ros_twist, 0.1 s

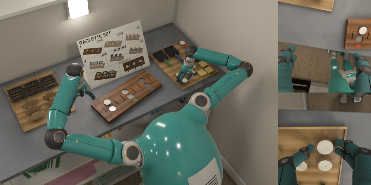R 357 -418 30, 1 -1 -100, 4 100 0, 47, tips 0 -32 145, 12 31 146, -12 31 147. L 438 256 215, 0 0 -100, 0 -100 0, 126, tips 0 75 145, 12 -74 147, -12 -74 147. Base. Camera -447 658 1431, 48 -43 -76, -62 -78 4

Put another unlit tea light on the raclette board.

right_twist: {linear: {x: 0.000, y: 0.000, z: 0.000}, angular: {x: 0.00, y: 0.00, z: 0.00}}
right_gripper: {position: 0.041}
right_thumb: {thumb_x: 0.000, thumb_y: 0.038, thumb_z: 0.000}
right_index: {index_x: 0.000, index_y: -0.041, index_z: 0.001}
right_middle: {middle_x: 0.000, middle_y: -0.051, middle_z: 0.001}
left_twist: {linear: {x: 0.000, y: 0.000, z: 0.000}, angular: {x: 0.00, y: 0.00, z: 0.00}}
left_gripper: {position: 0.126}
left_thumb: {thumb_x: 0.000, thumb_y: 0.000, thumb_z: 0.000}
left_index: {index_x: 0.000, index_y: 0.000, index_z: 0.000}
left_middle: {middle_x: 0.000, middle_y: 0.000, middle_z: 0.000}
cmd_vel: {linear: {x: 0.000, y: 0.000}, angular: {z: 0.00}}
